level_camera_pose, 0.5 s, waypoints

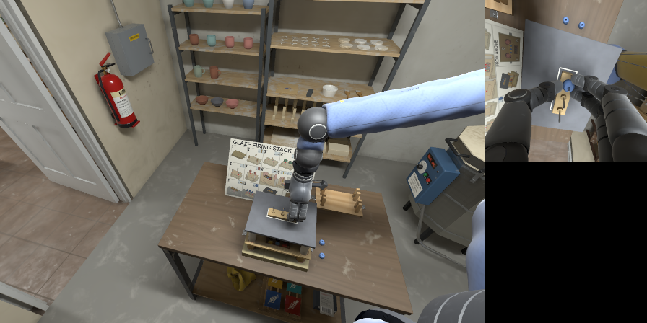R 183 672 451, -1 100 -4, -8 -4 -100, 12, tips 0 -17 175, 15 18 177, -15 18 177. Base. Camera 905, 0 68 73, 100 0 0
R546668363499600496492496400012t500500500i500500500m500500500 B500500500

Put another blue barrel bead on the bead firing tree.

R551660361499600496495496400022t500494501i500504500m500504500
